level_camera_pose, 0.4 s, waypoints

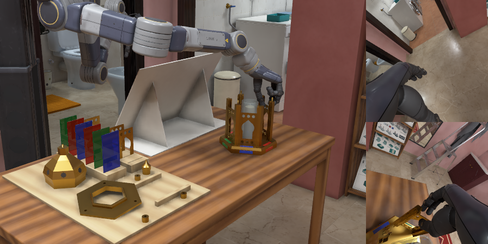R 273 416 1391, 9 100 2, 95 -10 30, 14, tips 15 32 125, 24 61 126, 6 61 125, -10 40 65, -21 39 62. L -222 383 2055, 0 100 0, -45 0 -89, 96, tips 15 12 123, 21 -106 124, 4 -106 125, -13 -107 122, -28 -104 102. Base. Camera 553, 0 33 94, 100 -1 0
R568604598509600502595490530014t500500500i500500500m500500500r500500500l500500500 L444596764500600500455500411096t500500500i500500500m500500500r500500500l500500500 B500500500

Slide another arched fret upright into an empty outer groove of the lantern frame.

R568600598509600502595491530014m501500500r500500501l500500498 L444596764499600501454501411096
